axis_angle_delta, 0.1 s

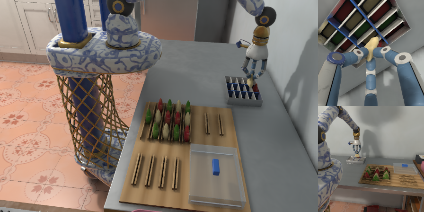R 643 -47 101, 5 3 -100, 94 33 5, 9, tips 0 -14 146, 11 6 146, -10 6 146. Base. Camera 354 -1044 629, -10 80 -60, 99 13 2

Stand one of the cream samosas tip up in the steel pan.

position: 0.1 0.0 -3.0; rotation: 0.50 0.61 -0.61 0.7; gripper: 0.0; thumb: 0.0 0.3 -0.1; index: -0.4 -0.3 -0.2; middle: 0.2 -0.3 -0.1
base: 0.0 0.0 0.0
